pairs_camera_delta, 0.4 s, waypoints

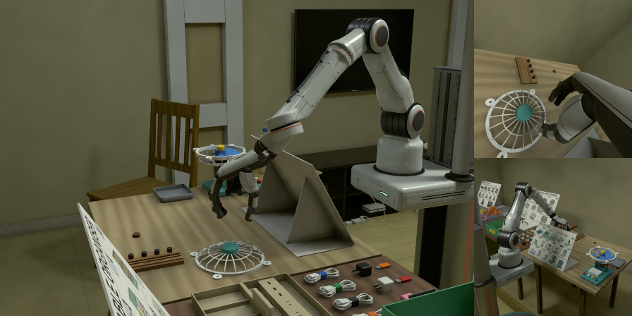R -5 155 1403, 0 96 27, -91 -11 39, 62, tips 21 25 177, 34 108 178, 9 108 178, -14 57 94, -30 55 84. Base. Camera 631, -1 -97 -26

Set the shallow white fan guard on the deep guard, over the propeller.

position x=+4 y=+31 z=-22 rotation rx=-0.7 ry=-2.8 rz=-0.7 grip=-1 thumb thumb_x=+0 thumb_y=+0 thumb_z=+0 ring ring_x=+0 ring_y=+0 ring_z=+0 little little_x=+0 little_y=+0 little_z=+0 | base forward=+0 left=+0 turn_left=+0.0
